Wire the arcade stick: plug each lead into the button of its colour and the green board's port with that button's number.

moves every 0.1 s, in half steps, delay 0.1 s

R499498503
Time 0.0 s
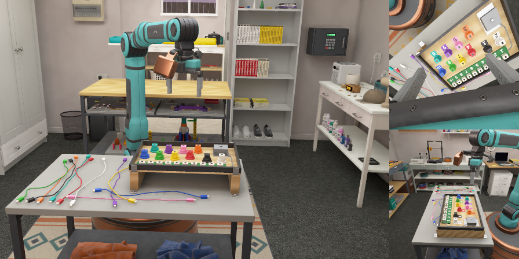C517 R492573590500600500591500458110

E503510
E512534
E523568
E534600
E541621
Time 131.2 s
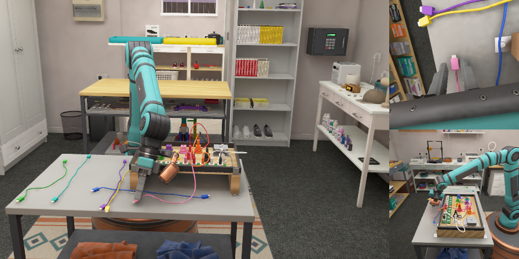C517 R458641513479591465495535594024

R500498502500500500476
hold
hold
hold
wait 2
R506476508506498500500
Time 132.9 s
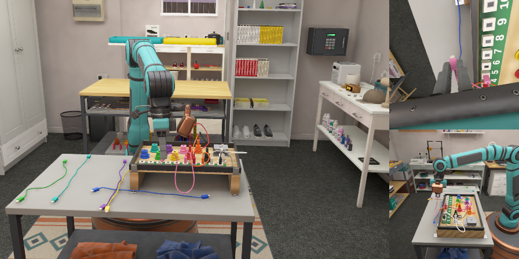C517 R480610530510599491496510599012

R602428608520494443500
R585434624515498443500
R565442637509504442500
R536456650505508444500
R509472657502510446500
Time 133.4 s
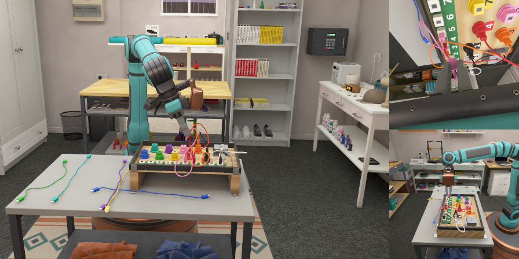C517 R497598552545589501496501600012

R487508656502512450500
R477544642501510456500
R478572608500508464500
R485584570500506474500
R491574538
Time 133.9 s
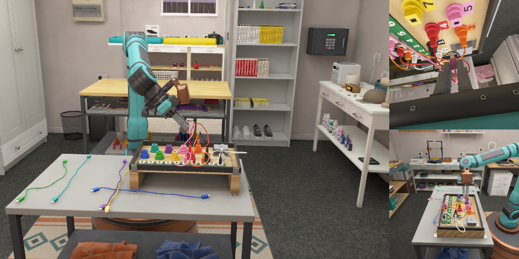C517 R495603579571571498502501600012

R495556518
R498532508
hold
hold
hold
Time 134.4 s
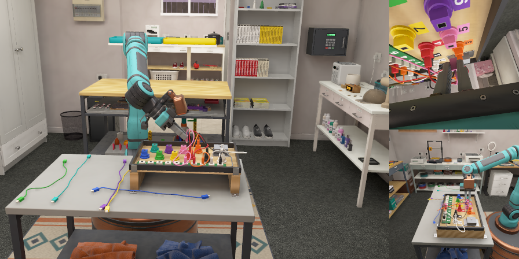C517 R495612581573568497504500600012

R498498504
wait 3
R488498502500490500500
R478500505500480500500
R478506505500480500500
R488512504
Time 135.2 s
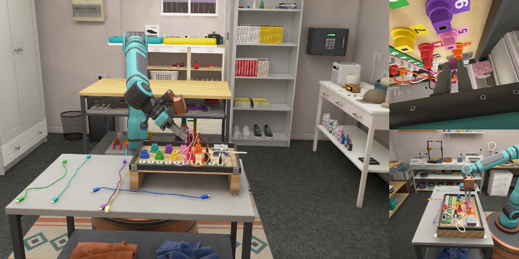C517 R493612582573568500500500600012

R496514504
R498516502
R500516502500498500500
R500520502
R504522502
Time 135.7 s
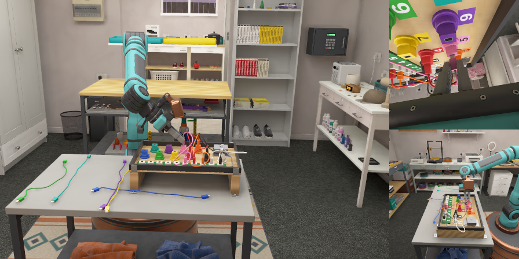C517 R492615582573568504494500600012

R506526502500500502500
R506526502
hold
R502508502
R500498502500500502500
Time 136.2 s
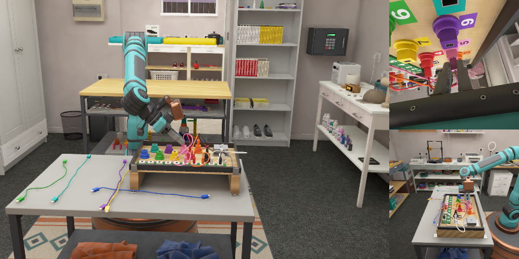C517 R492617582574567505494500600012

R500494502
hold
hold
hold
R500494502500500498510
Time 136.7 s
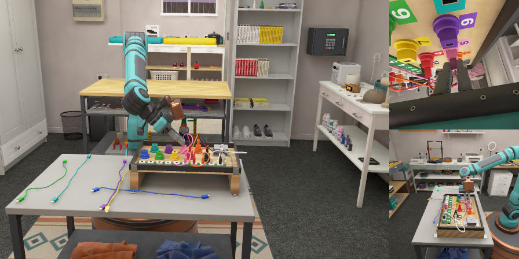C517 R492617582573568505493500600012

R500494502500500498509
hold
hold
R494488502
R488470501
R472446502498504502500
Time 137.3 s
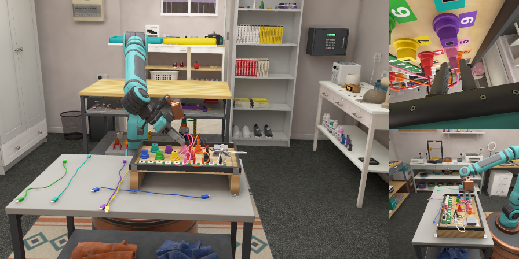C517 R492616582573568505493500600021

R454426503499508508500
R426418506499516518500
R395422509501526528500
R372436510501534536500
R358456513504542544500
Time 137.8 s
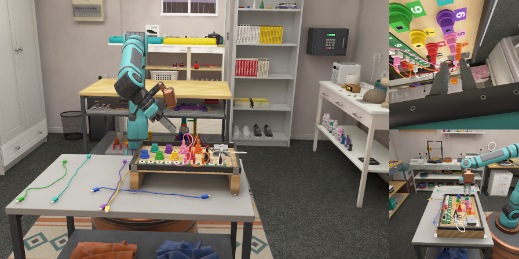C517 R482604582569573500500500600021

R354476512507546548500
R354492512512550551500
R356500511515550552500
R358506510519552553500
R361510511521552552500
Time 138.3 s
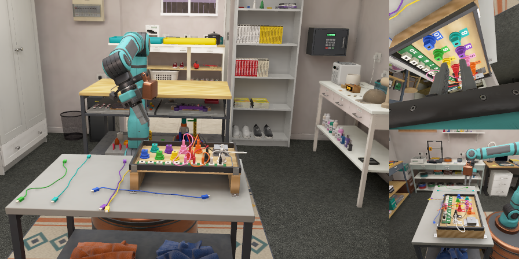C517 R454599584541590488530499595021

R364514511525552552500
R366518512529552550500
R367520510534554547500
R366524508537554545500
R365526510541554542500
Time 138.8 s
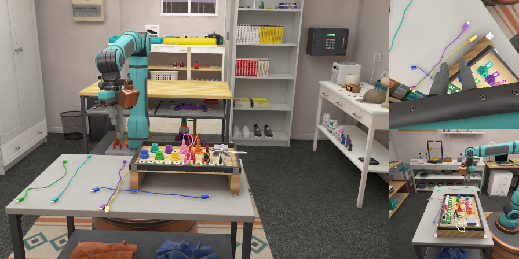C517 R430601586509599494559499581021

R365530510542552540500
R363534511544552535500
R363542510544550531500
R361550510547548528500
R367560509545544522500
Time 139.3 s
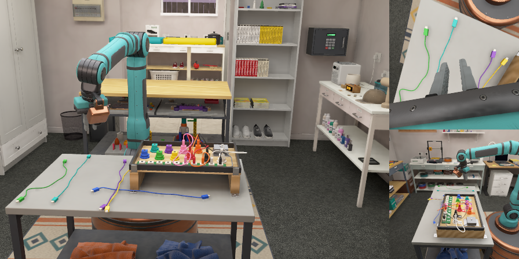C517 R401608587486596526586499551021

R376574509542540519500
R400580509535534515500
R427582507528526510500
R456572505521518507500
R476556504
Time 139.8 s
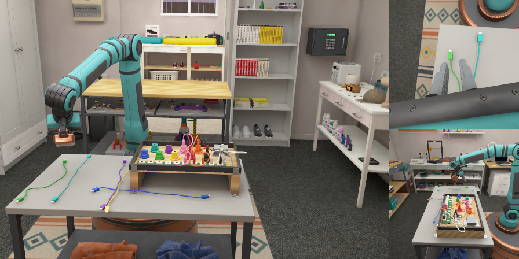C517 R378621589485583553596500527021

R489536501
R495518503502502500500
hold
R500502502
hold
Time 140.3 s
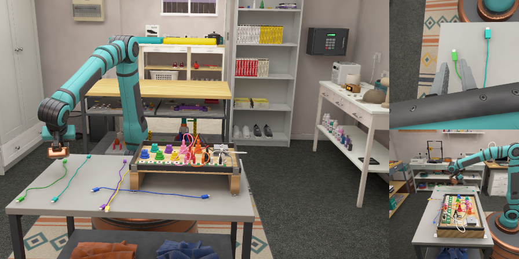C517 R375629589487580559597500522021

hold
hold
hold
R502498500
hold
R502500500
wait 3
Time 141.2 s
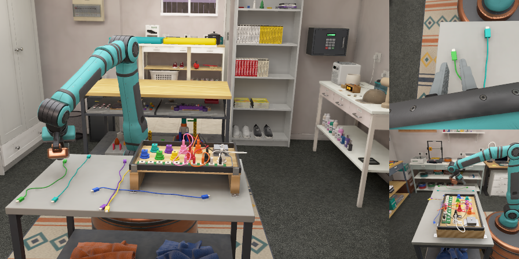C517 R376630589487580559598500522021

R497506514500504500500
R494518525500508500500
R489532539500514500500
R489544543500514500500
R491552535500512500500
R496554522
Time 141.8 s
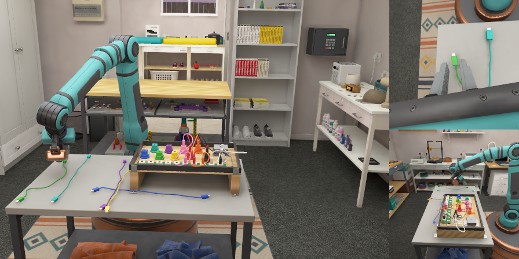C517 R374634593490580559599500517021

R499544510
R499532504
R500516502
hold
hold
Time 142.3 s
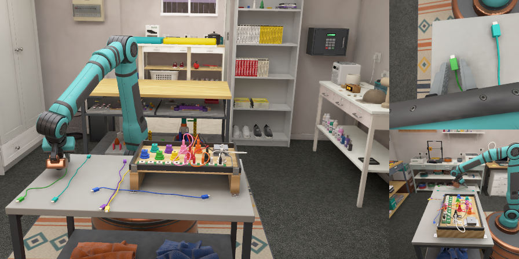C517 R374642596492580560599500514021

hold
R500498502500500500479
hold
hold
hold
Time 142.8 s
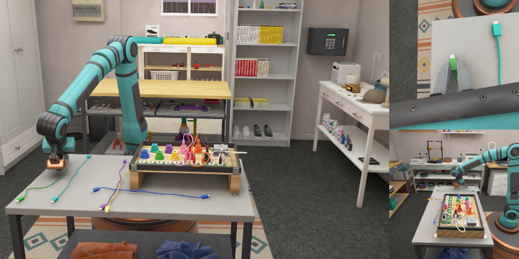C517 R374643596492580560599500514011

R502498502
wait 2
R500478500498500500500
R500452498496498499500
R503420494492494499500
R505396491488490498500
R509374479482486497500
R513356468478482497500
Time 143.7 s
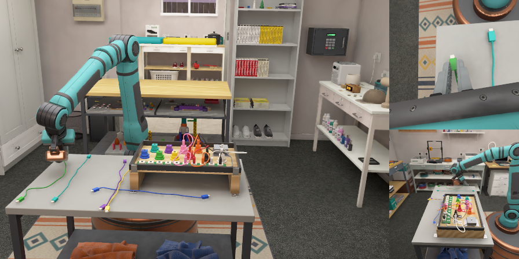C517 R374633595491582557599500516011

R516348456474478495500
R519348447471474492500
R523354438469472491500
R527362431470472490500
R532372426470472488500
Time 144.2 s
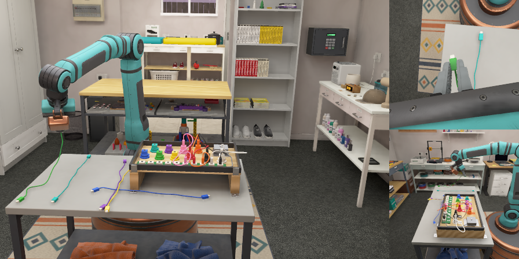C517 R377605586487591540595500530011

R536382424469472487500
R545394421469470485500
R552402418470470484500
R562414417470470483500
R569426417471472482500
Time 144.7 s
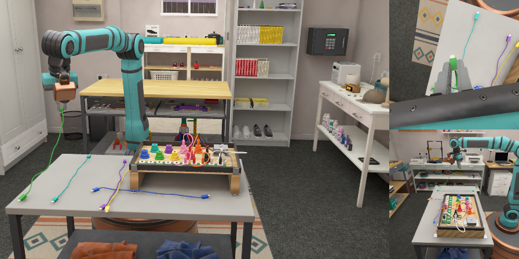C517 R384582571490598519587500549011

R578436419470472480500
R583448418471470478500
R588458418470470476500
R595468417471470475500
R601476418472470474500
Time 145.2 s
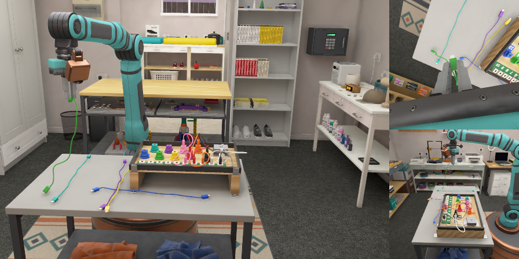C517 R397570556500600500577500563011

R607484420474468473500
R613492421475466469500
R620502424475466466500
R629512430476466465500
R635524437478466464500
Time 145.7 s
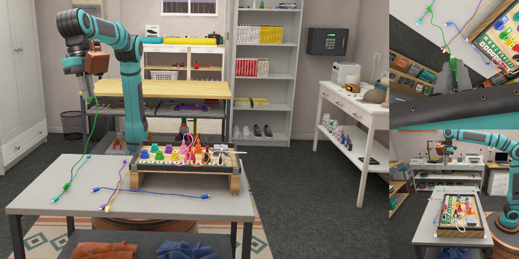C517 R420567538521596484560500580011

R640538443479466461500
R642552453480464460500
R646564466482466459500
R646572480483466461500
R647578498485466461500
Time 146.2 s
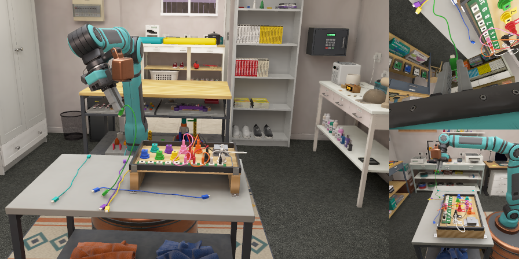C517 R447574527548585480539500592011

R647578518488468462500
R642574549492470463500
R630572577495472464500
R611586592494472466500
R588604591496474470500
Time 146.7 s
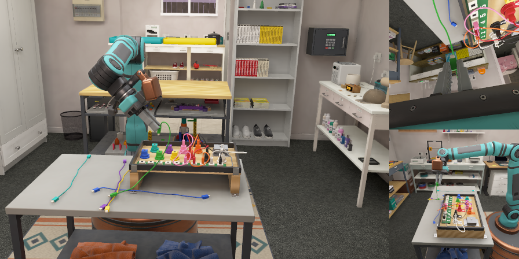C517 R476589531571569487518500598011

R561614570498480474500
R537610546500484482500
R518590527501490488500
R507562514
R500534508
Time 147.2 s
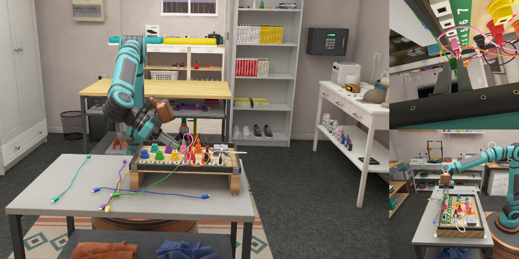C517 R488609543583556496505500600011

R498514506
hold
hold
R500498502
hold
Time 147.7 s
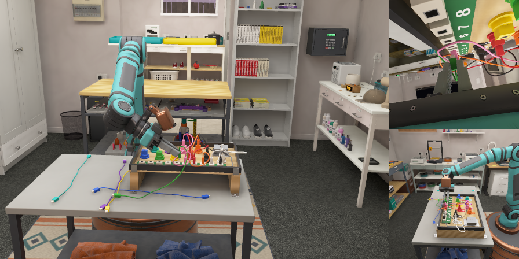C517 R489614544583555497504500600011

hold
R490498504
R482500507
R482504507
R488510504
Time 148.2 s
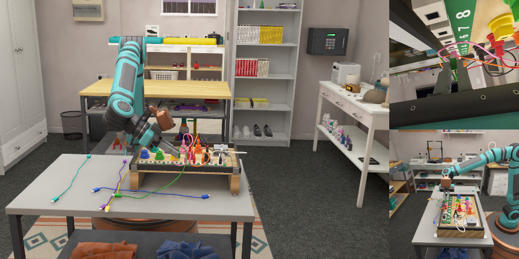C517 R488614544583555497504500600011

R494514502
R498516502
R498518502
R500520502
R502522502500500502500
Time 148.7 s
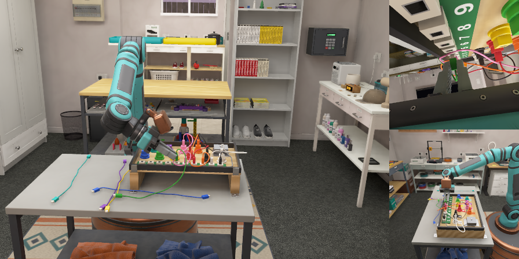C517 R486617544583555497504500600012

R504526502
R506524502
R504516502
R502506502
R500496502500500502500
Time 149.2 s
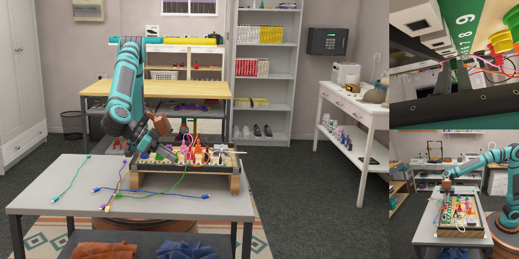C517 R486619544584555497504500600011

R498494502
hold
hold
hold
R500494502498500500510
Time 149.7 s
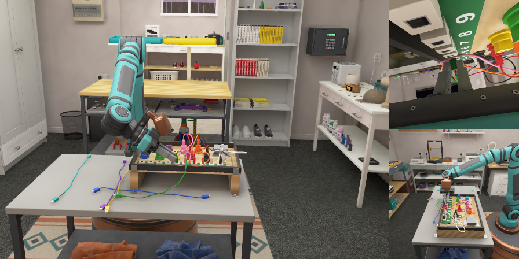C517 R486619544583556497504500600011

hold
hold
hold
R496486502
R490468502
R482446499500500504500
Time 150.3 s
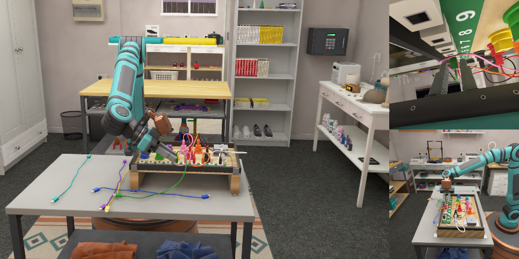C517 R486618544583556497504500600021

R472426495501496514500
R465414485501492528500
R455414472500486546500
R449428455499482560500
R446452440496480570500
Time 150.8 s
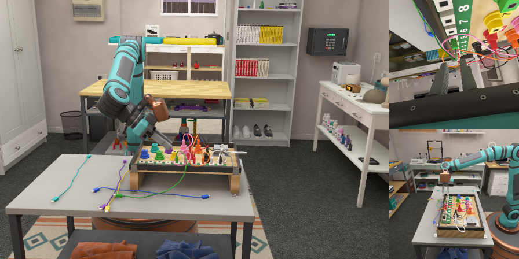C517 R481605542576565500500500600021

R444476430494480574500
R446496429492480576500
R446508431490480575500
R445518435487480577500
R442526437485478577500
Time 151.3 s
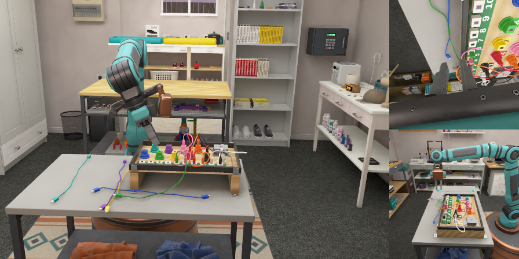C517 R471601529536593505486500599021

R441534439483478576500
R442544442482478572500
R449554447480480567500
R457562458483482558500
R469564470484486547500
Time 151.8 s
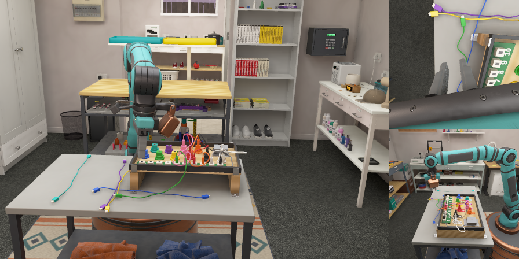C517 R460608517487599496472500596021

R479560481489490534500
R488548492493494521500
R494532498496496511500
hold
hold
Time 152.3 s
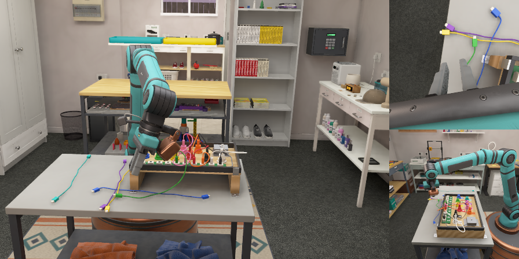C517 R455619512465593488466500594021

hold
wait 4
R497496503
hold
hold
hold
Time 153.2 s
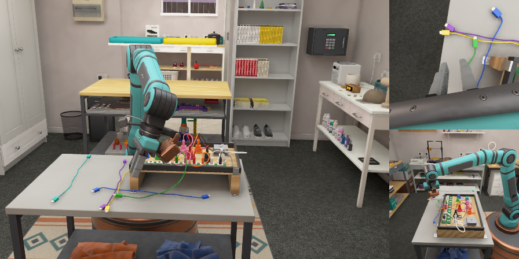C517 R455620512465593487465500594021

hold
R490504511498512506507
R478512520495524513500
R464524530494538521500
R455532536493546529500
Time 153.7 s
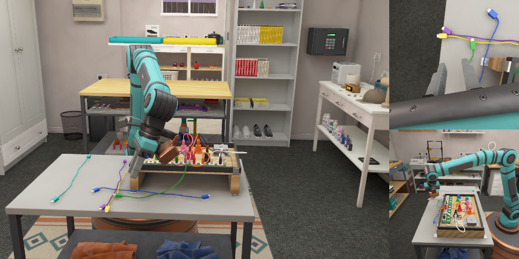C517 R453621514460591488472500596028

R450538541496552532500
R449542541498554534500
R451550538500552532500
R456558534501546530500
R469566525501532520500
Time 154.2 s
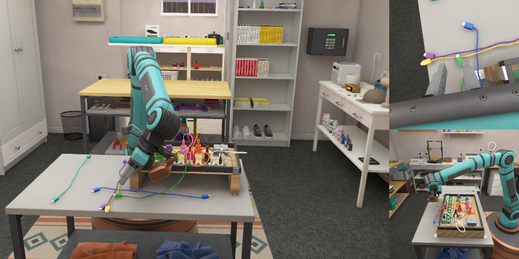C517 R444630521441580504506500600028

R483566516501518512500
R493554509
R499540504
R498520502
R498508502500500500471
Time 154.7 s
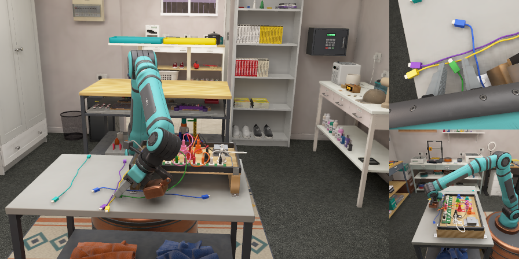C517 R441641523436576511517500599028

hold
hold
hold
hold
hold
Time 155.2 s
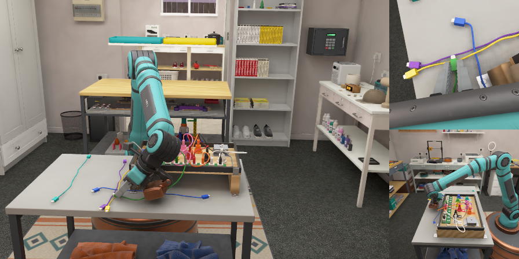C517 R441642523436576511517500599012

R505480503499500496500
R509458507498500490500
R516432509494500479500
R520414513492500465500
R529402515489500449500
R538398518489500437500
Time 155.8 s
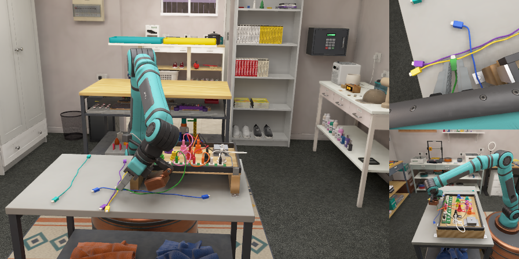C517 R443634524443581510517500599012

R544398521487500427500
R551404524486500421500
R555412525486500419500
R562420528486498419500
R566428529485498417500
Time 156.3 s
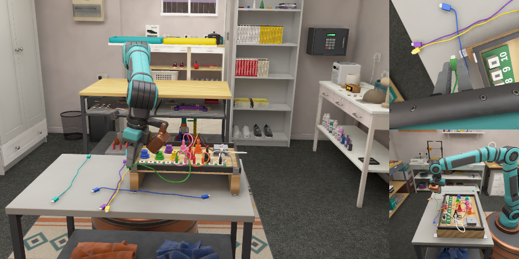C517 R452616528486599502517500599012

R571436532486496417500
R577442534486496417500
R581448536487496417500
R585452541487496419500
R584454548490494419500
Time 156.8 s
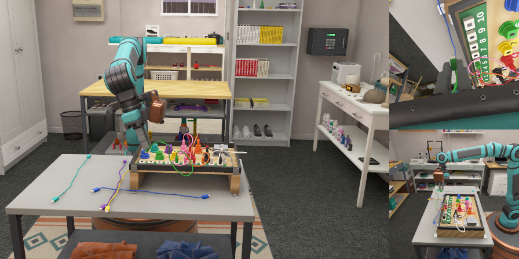C517 R466604534539592494515500599012

R582450565491494421500
R570448581492492426500
R529452605493492442500
R488466622496490462500
R456510619498490480500
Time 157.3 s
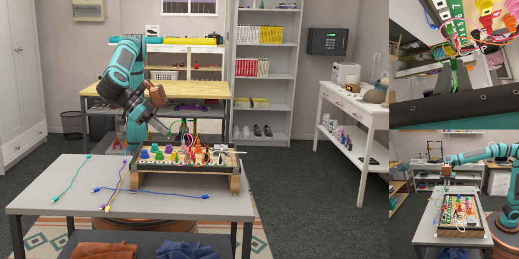C517 R480595546579561492510500599012

R445558602499490492500
R455592568502492498500
R471600542502494500500
R485582521
R493558510
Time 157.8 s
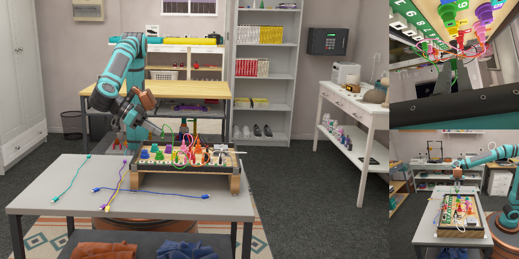C517 R472604564585553496505500600012

R498532506
R498516504
hold
hold
hold
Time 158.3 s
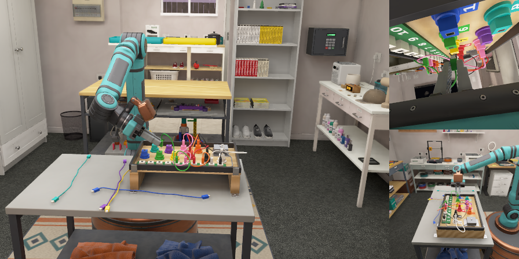C517 R472612565584554497504500600012

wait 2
R494496504500496500500
R488498505500494500500
R486506505
R490512504
R496516504
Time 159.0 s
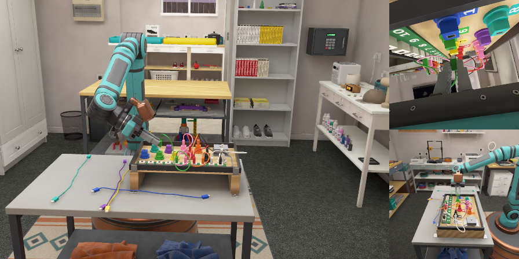C517 R470613565584554498502500600012

R498516502
R500518502
R500520502
R502522502500500502500
R504526502
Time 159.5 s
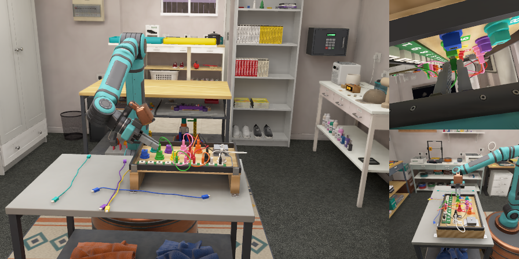C517 R470616566585553499501500600012

R506526502
R504516502500500504500
R502506502500500504500
R500496502
R500494502502500502500
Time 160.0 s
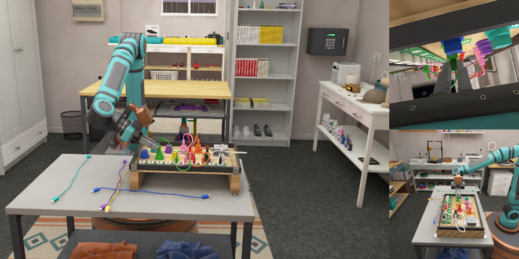C517 R470617566585553498501501600011

hold
R500494502500500500500
hold
hold
R500494502500500498510
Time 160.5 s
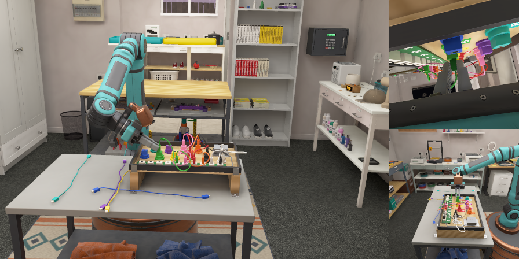C517 R470617566584554499501500600011

hold
hold
hold
R498494502
R492478502
